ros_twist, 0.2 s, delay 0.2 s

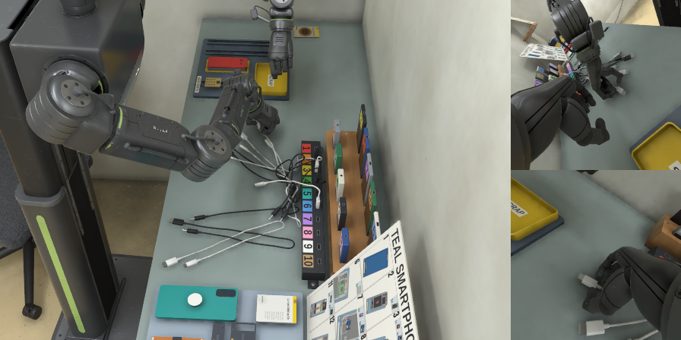R 375 265 13, -27 25 -93, 95 21 -22, 12, tips 14 22 91, 14 57 92, 5 37 63, -8 34 56, -18 33 50. L 411 362 121, 9 0 -100, 3 100 0, 14, tips 14 -21 91, 14 -58 91, 6 -37 63, -8 -34 55, -18 -33 50. Base. Camera 492 -991 1109, -7 70 -71, 99 11 0

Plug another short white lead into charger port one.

right_twist: {linear: {x: 0.002, y: -0.003, z: -0.017}, angular: {x: 0.00, y: 0.00, z: 0.00}}
right_gripper: {position: 0.012}
right_thumb: {thumb_x: 0.000, thumb_y: 0.000, thumb_z: 0.000}
right_index: {index_x: 0.000, index_y: 0.000, index_z: 0.000}
right_middle: {middle_x: 0.000, middle_y: 0.000, middle_z: 0.000}
right_ring: {ring_x: 0.000, ring_y: 0.000, ring_z: 0.000}
right_little: {little_x: 0.000, little_y: 0.000, little_z: 0.000}
left_twist: {linear: {x: 0.000, y: 0.000, z: 0.000}, angular: {x: 0.00, y: 0.00, z: 0.00}}
left_gripper: {position: 0.014}
left_thumb: {thumb_x: 0.000, thumb_y: 0.000, thumb_z: 0.000}
left_index: {index_x: 0.000, index_y: 0.000, index_z: 0.000}
left_middle: {middle_x: 0.000, middle_y: 0.000, middle_z: 0.000}
left_ring: {ring_x: 0.000, ring_y: 0.000, ring_z: 0.000}
left_little: {little_x: 0.000, little_y: 0.000, little_z: 0.000}
cmd_vel: {linear: {x: 0.000, y: 0.000}, angular: {z: 0.00}}
